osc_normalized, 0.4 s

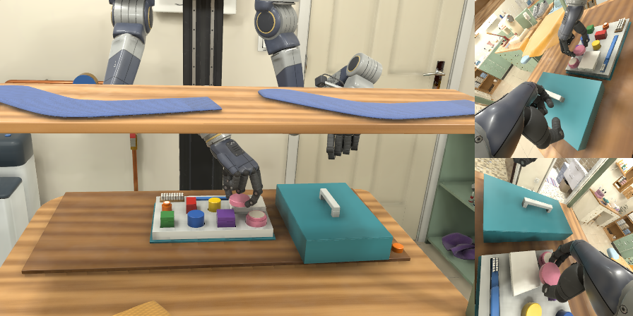R 535 65 87, -1 -1 -100, 66 75 -1, 42, tips 15 16 125, 24 73 125, 6 73 125, -10 43 56, -22 42 51. L 455 310 151, 0 0 -100, -82 58 0, 11, tips 18 -28 107, 17 -66 108, 6 -44 74, -10 -40 66, -21 -39 60. Base. Camera 1468 -67 541, -93 12 -35, 11 99 4

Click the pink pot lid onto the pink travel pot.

[0.141, 0.194, -0.054, 0.000, 0.002, 0.027, 0.45, 0.000, -0.006, 0.000, 0.000, 0.000, 0.000, -0.002, 0.007, 0.000, 0.000, 0.000, 0.000, 0.000, 0.000, 0.000, 0.000, 0.003, -0.001, 0.000, 0.000, 0.000, 0.76, 0.000, 0.000, 0.000, 0.000, 0.000, 0.000, 0.000, 0.000, 0.000, 0.000, 0.000, 0.000, 0.000, 0.000, 0.000, 0.000, 0.000, 0.000]
